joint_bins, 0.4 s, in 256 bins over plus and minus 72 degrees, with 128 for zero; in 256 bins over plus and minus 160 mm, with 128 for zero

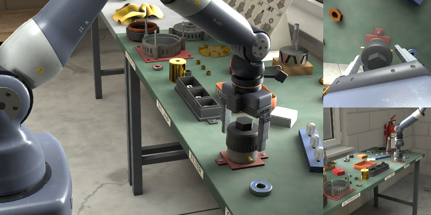R joints -11 54 73 0 53 168, 579 106 63, 0 0 -100, 39 -92 0, 100. Torso joints 462. Camera 121 -892 649, 23 87 -43, 97 -26 0

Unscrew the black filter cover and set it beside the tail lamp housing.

128 128 128 128 128 128 139 128
